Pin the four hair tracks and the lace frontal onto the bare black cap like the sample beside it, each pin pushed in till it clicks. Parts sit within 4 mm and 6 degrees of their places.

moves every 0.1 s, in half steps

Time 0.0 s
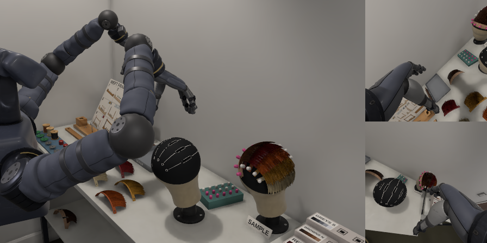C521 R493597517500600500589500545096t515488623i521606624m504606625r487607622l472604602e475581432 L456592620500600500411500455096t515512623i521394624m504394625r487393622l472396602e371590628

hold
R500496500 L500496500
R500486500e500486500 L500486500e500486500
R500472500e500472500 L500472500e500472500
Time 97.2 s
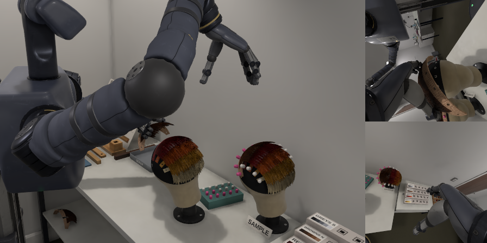C521 R528559472500600500598500521096t515488623i521606624m504606625r487607622l472604602e490544394 L480638579579546460545501589096t516523617i522380616m504386620r488388618l472391599e381633606

L498528552498472525500e482486502
L503532550498472525500e486488503
L506534549498472523500e492486506
L508538550498472525500
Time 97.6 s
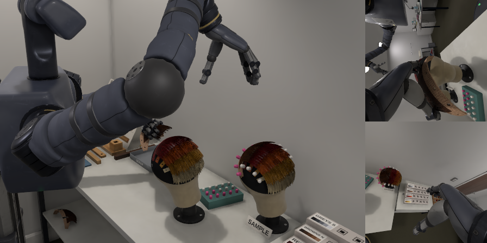C521 R528559472500600500598500521096t515488623i521606624m504606625r487607622l472604602e490544394 L480644590577558473527509596096t516523617i522380616m504386620r488388618l472391599e378630607

L512540549498472525500
L515544548498472525500
L518546545498472525500
L521548543498472525500
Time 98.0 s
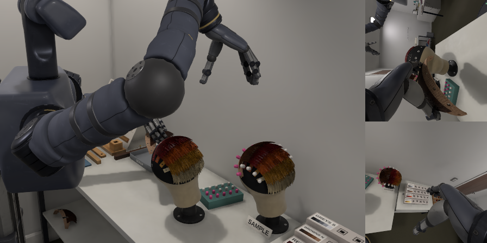C521 R528559472500600500598500521096t515488623i521606624m504606625r487607622l472604602e490544394 L483655602567573489502514599096t516523617i522380616m504386620r488388618l472391599e380627609

L523550542498472523500
L526554541498472523500e526482518
L528556540499472525500
L531558539499472525500
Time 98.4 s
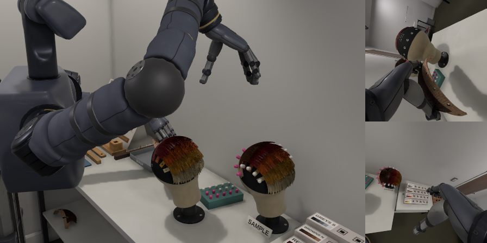C521 R528559472500600500598500521096t515488623i521606624m504606625r487607622l472604602e490544394 L488668612554584500478513597096t516523617i522380616m504386620r488388618l472391599e386624612

L534560536498472525500
L535564534498472523500
L536566530498472523500
L535568525498472525500
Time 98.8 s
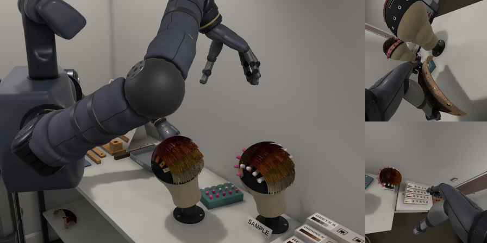C521 R528559472500600500598500521096t515488623i521606624m504606625r487607622l472604602e490544394 L495682619537593508457509590096t516523617i522380616m504386620r488388618l472391599e397627613

L534568523498472525500
L532570518498472523500
L526568511500476519500
L515562505499482515500
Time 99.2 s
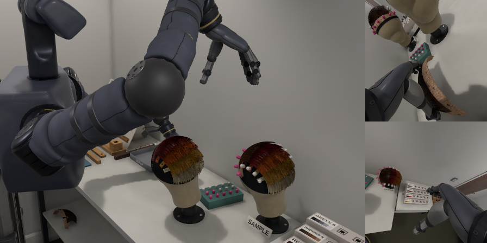C521 R528559472500600500598500521096t515488623i521606624m504606625r487607622l472604602e490544394 L501697624518598512439501579096t516523617i522380616m504386620r488388619l472391599e410634609

L506550502499490508500
L500540500
L498528499
L500518500t502497502i499511505
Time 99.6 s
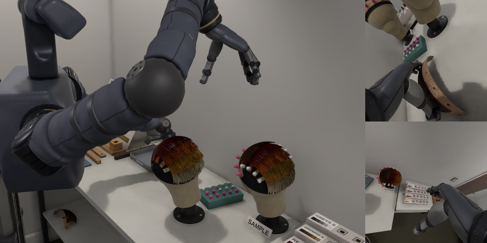C521 R528559472500600500598500521096t515488623i521606624m504606625r487607622l472604602e490544394 L502707624514598512435499576096t516523617i522380616m504386620r488388618l472391599e414637607

Lt499499501i499504502m500501500
L500502500t498500499i500499499m500499499r500499499l500499499
Lt500501499i500497498m500497498r500497498l500498498
Lt500502498i500496497m500495497r500496497l500496497
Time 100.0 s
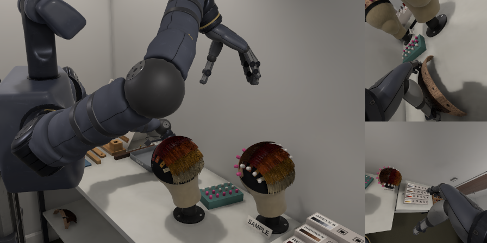C521 R528559472500600500598500521096t515488623i521606624m504606625r487607622l472604602e490544394 L502708624514598513435499576096t515525616i522378615m504385619r488387618l471390598e414638606

Lt500504498i500496497m500495497r500495497l500495497
Lt499509492i500491491m500489491r500487490l499489490
Lt500510491i500494493m500489491l499490491
Lt500506493i499496496m500491493r500491493
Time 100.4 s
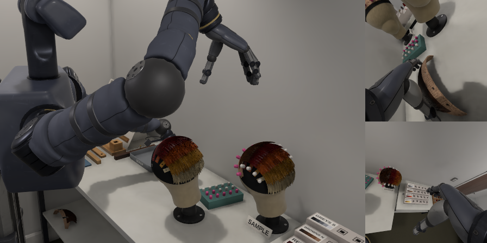C521 R528559472500600500598500521096t515488623i521606624m504606625r487607622l472604602e490544394 L502708624514598513435499576096t515534609i522370607m504374611r488375609l471380590e414638606

Li499500499r500494496l499496495
L500498500l499497496
L500490500r500498498
L500480500
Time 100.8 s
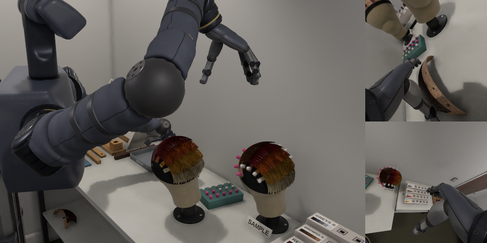C521 R528559472500600500598500521096t515488623i521606624m504606625r487607622l472604602e490544394 L502707624514598513435500576096t515536606i521370606m504370608r487369605l469376584e414637606

L500462500i500500501
L500448500
L497440501
L498444499
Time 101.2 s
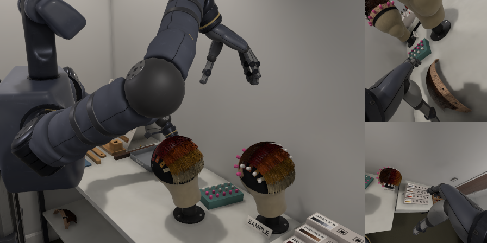C521 R528559472500600500598500521096t515488623i521606624m504606625r487607622l472604602e490544394 L502697624514598513435499576096t515536606i521370607m504370608r487369604l469375583e411633609

L500456500
L502472501
L502486501
L500496500
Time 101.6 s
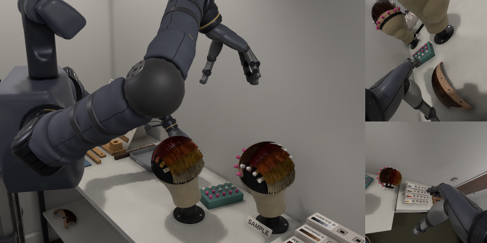C521 R528559472500600500598500521096t515488623i521606624m504606625r487607622l472604602e490544394 L502690624514598513435499576096t515536606i521370607m504370608r487369604l469375583e410631611

hold
hold
hold
hold
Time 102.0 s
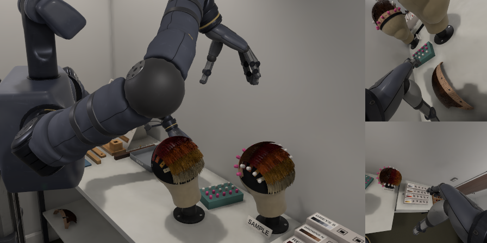C521 R528559472500600500598500521096t515488623i521606624m504606625r487607622l472604602e490544394 L502690624514598513435499576096t515536606i521370607m504370608r487369604l469375583e409631611

hold
hold
hold
hold
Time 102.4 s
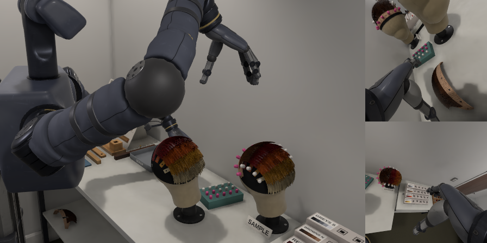C521 R528559472500600500598500521096t515488623i521606624m504606625r487607622l472604602e490544394 L502690624514598513435499576096t515536606i521370607m504370608r487369604l469375583e409631611

hold
hold
hold
hold
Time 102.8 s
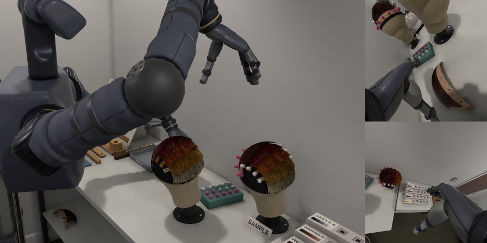C521 R528559472500600500598500521096t515488623i521606624m504606625r487607622l472604602e490544394 L502690624514598513435499576096t515536606i521370607m504370608r487369604l469375583e409631611

hold
hold
hold
hold
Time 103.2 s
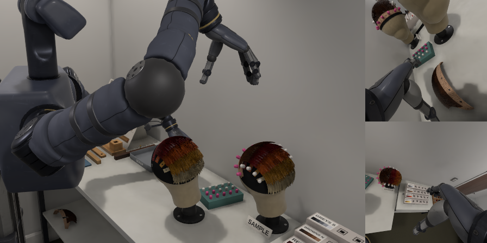C521 R528559472500600500598500521096t515488623i521606624m504606625r487607622l472604602e490544394 L502690624514598513435499576096t515536606i521370607m504370608r487369604l469375583e409631611

hold
L501508498499498504500
L501516498495498507500
L501520498492500510500
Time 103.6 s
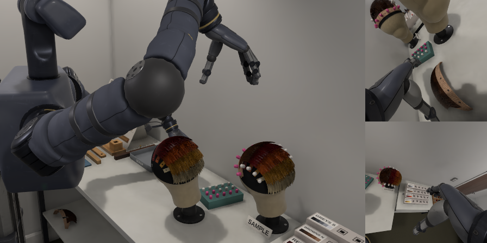C521 R528559472500600500598500521096t515488623i521606624m504606625r487607622l472604602e490544394 L502692624511599511435499576096t515536606i521370607m504370608r487369604l469375583e411631611

L500522500489500513500
L500524500486500516500
L501524498485500518500
L501528496484502520500
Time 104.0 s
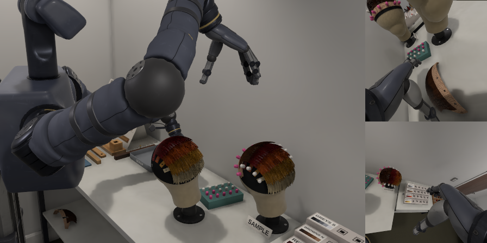C521 R528559472500600500598500521096t515488623i521606624m504606625r487607622l472604602e490544394 L501697623500600501435499576096t515536606i521370607m504370608r487369604l469375583e420633608

L501534498487502519500
L501542498492500510500
L499546497
L498538499
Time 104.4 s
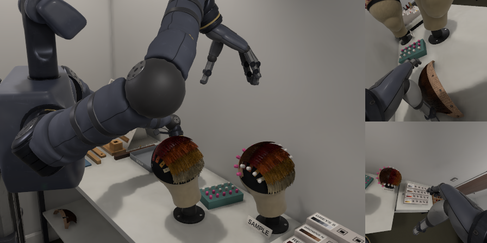C521 R528559472500600500598500521096t515488623i521606624m504606625r487607622l472604602e490544394 L501706623492599495435499576096t515536606i521370607m504370608r487369604l469375583e430634604

L500524500
L500512500
hold
L500500500
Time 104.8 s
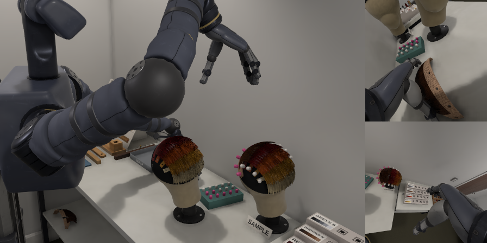C521 R528559472500600500598500521096t515488623i521606624m504606625r487607622l472604602e490544394 L501709623492600495435499576096t515536606i521370607m504370608r487369604l469375583e432635603

Li500505504m500504504r500504504l501503504
Li500513510m500512510r500512510l503509511
Li500513510m500512510r500512510
Li500511508m500512508r500512509l501509509
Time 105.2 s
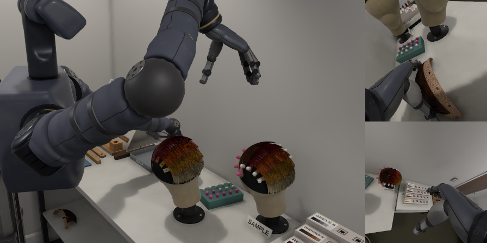C521 R528559472500600500598500521096t515488623i521606624m504606625r487607622l472604602e490544394 L501709623492600495435498576096t515536606i521380616m504379617r487379613l472383592e432635603

Lt500496504i500499499m500498498r500503502l500502502
Lt500492507i500498498m500496496
Lt500490507i500499498m500498497
Lt500497502i500500499m500499499
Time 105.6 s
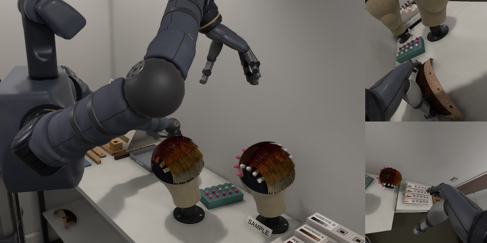C521 R528559472500600500598500521096t515488623i521606624m504606625r487607622l472604602e490544394 L501709623492600495435498576096t515531611i521381615m504379615r487382615l472386595e432635603

Lt500496502i500502501m500502501r500502502l500502501
Li500503502
hold
hold
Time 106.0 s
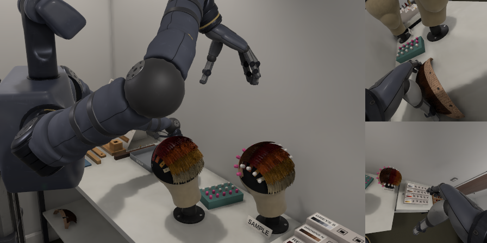C521 R528559472500600500598500521096t515488623i521606624m504606625r487607622l472604602e490544394 L501709623492600495435498576096t515531611i521381616m504380616r487384617l473390598e432635603

Li500502501
L500500500
hold
L501498498
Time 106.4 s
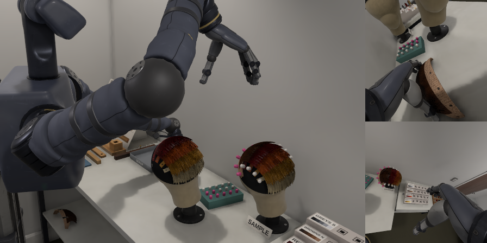C521 R528559472500600500598500521096t515488623i521606624m504606625r487607622l472604602e490544394 L501709623492600495435498576096t515530611i521381616m504380616r487384617l473391599e432635603

L501498498
L500496500t500498502
hold
L500494500m500501501r500501500
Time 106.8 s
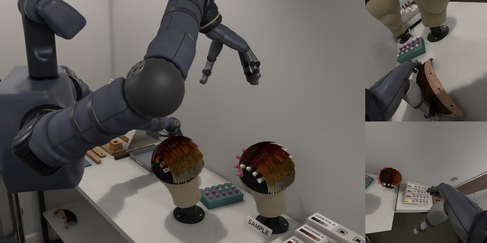C521 R528559472500600500598500521096t515488623i521606624m504606625r487607622l472604602e490544394 L501708623492600495436498576096t515528613i521381616m504380616r487384617l473391599e432635603

L500488500t501498502i500505503m500502502r500502501l499498499
L500476500t501496502i500506503m500503502r500503501l499499499
L498466499499504497500t501495502i500506503m500504502r500503502l499500500
L492452497500510489500t500492503i500505502m500504502r500499500l500499499e460488522
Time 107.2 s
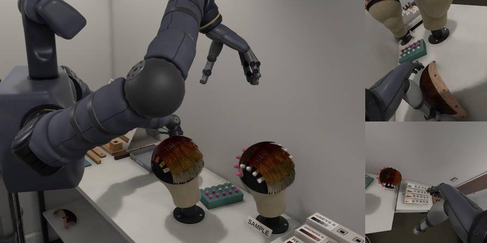C521 R528559472500600500598500521096t515488623i521606624m504606625r487607622l472604602e490544394 L501703623492600495436499577096t516524616i521387619m504384618r488387618l472390598e429634605

L487440495500518481500t500492503i500504502m500504502r500499499e444484527
L480434491502522477500t499503499i500498500m500501502r500499499
L484456492500514483500t500502501i500494498m500498500
L493484495t500497502i500498499m500499500
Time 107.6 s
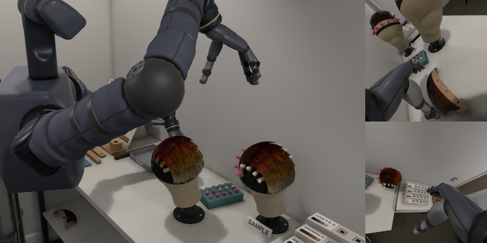C521 R527559472500600500598500521096t515488623i521606624m504606625r487607622l472604602e490544394 L498692621506600496447506584096t515522618i521387619m504386621r488386617l472389597e418631610

Lt500498502i500500501m500501501
Lt500498500i500502501m500502501
Lt500501500i500501501m500501501
Lt500501499
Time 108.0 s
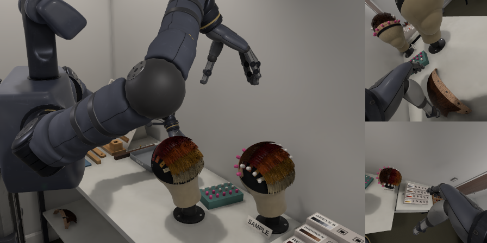C521 R528559472500600500598500521096t515488623i521606624m504606625r487607622l472604602e490544394 L498692621506600496447507584096t515519619i521387620m504387621r488386617l472389597e418631610

hold
hold
hold
hold
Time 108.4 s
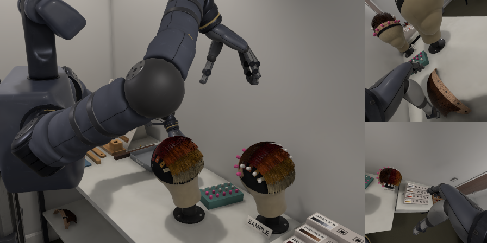C521 R528559472500600500598500521096t515488623i521606624m504606625r487607622l472604602e490544394 L498692621506600496447507584096t515520619i521387620m504387622r488386617l472389597e418631610

hold
hold
hold
hold
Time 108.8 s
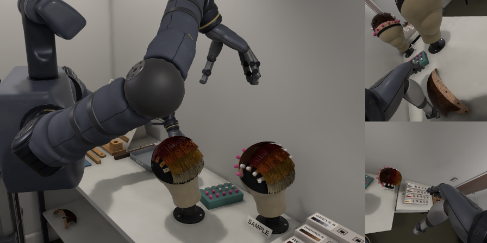C521 R528559472500600500598500521096t515488623i521606624m504606625r487607622l472604602e490544394 L498692621506600496447507584096t515520619i521387620m504387622r488386617l472389597e418631610

hold
hold
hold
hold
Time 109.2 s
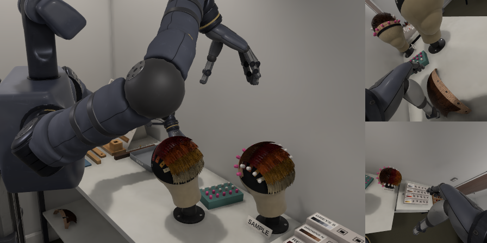C521 R528559472500600500598500521096t515488623i521606624m504606625r487607622l472604602e490544394 L498692621506600496447507584096t515520619i521387620m504387622r488386617l472389597e418631610

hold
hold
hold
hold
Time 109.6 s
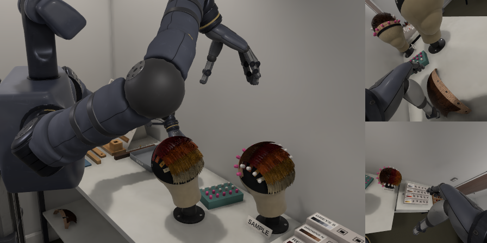C521 R528559472500600500598500521096t515488623i521606624m504606625r487607622l472604602e490544394 L498692621506600496447507584096t515520619i521387620m504387622r488386617l472389597e418631610

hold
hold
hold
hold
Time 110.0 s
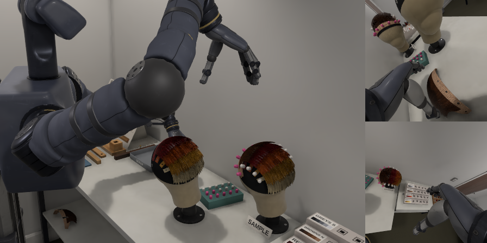C521 R528559472500600500598500521096t515488623i521606624m504606625r487607622l472604602e490544394 L498692621506600496447507584096t515520619i521387620m504387622r488386617l472389597e418631610

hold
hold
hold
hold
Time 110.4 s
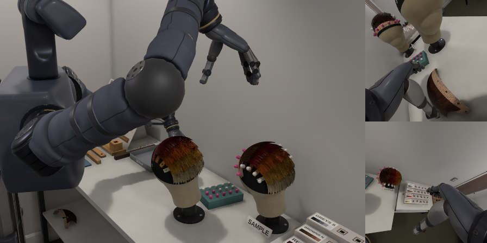C521 R528559472500600500598500521096t515488623i521606624m504606625r487607622l472604602e490544394 L498692621506600496447507584096t515520619i521387620m504387622r488386617l472389597e418631610

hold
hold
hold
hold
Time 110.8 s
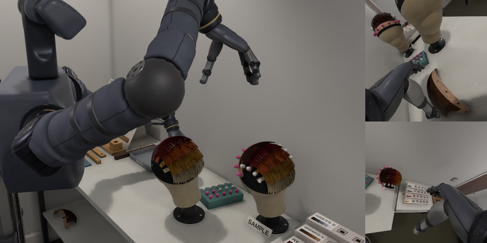C521 R528559472500600500598500521096t515488623i521606624m504606625r487607622l472604602e490544394 L498692621506600496447507584096t515520619i521387620m504387622r488386617l472389597e418631610

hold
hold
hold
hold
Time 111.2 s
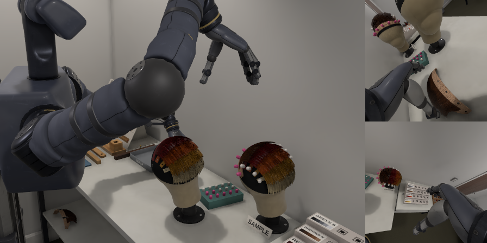C521 R528559472500600500598500521096t515488623i521606624m504606625r487607622l472604602e490544394 L498692621506600496447507584096t515520619i521387620m504387622r488386617l472389597e418631610

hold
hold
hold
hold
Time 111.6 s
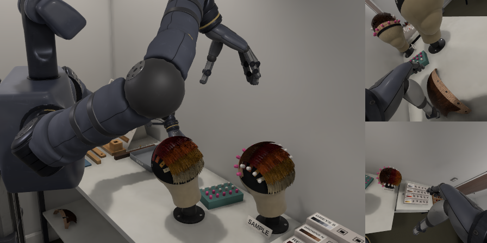C521 R528559472500600500598500521096t515488623i521606624m504606625r487607622l472604602e490544394 L498692621506600496447507584096t515520619i521387620m504387622r488386617l472389597e418631610

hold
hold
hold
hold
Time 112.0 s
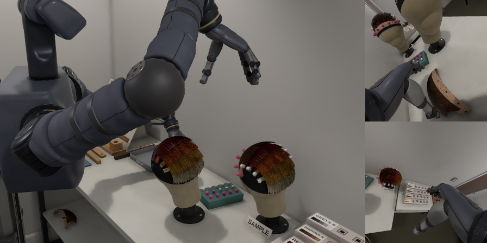C521 R528559472500600500598500521096t515488623i521606624m504606625r487607622l472604602e490544394 L498692621506600496447507584096t515520619i521387620m504387622r488386617l472389597e418631610

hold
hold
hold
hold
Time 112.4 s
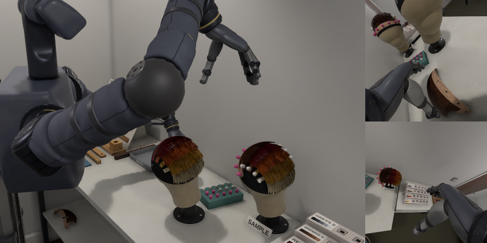C521 R528559472500600500598500521096t515488623i521606624m504606625r487607622l472604602e490544394 L498692621506600496447507584096t515520619i521387620m504387622r488386617l472389597e418631610

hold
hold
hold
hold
